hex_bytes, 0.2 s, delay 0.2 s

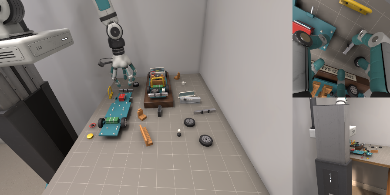R -155 320 680, -1 100 0, 52 0 85, 77, tips 0 -47 147, 44 -14 147, 27 38 147, -27 37 147, -44 -14 146. Base. Camera 406, -6 55 84, 99 11 0

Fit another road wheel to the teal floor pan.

91D98C8B57EB81794A6EF800800800800800800800800800800800800800800800800800800
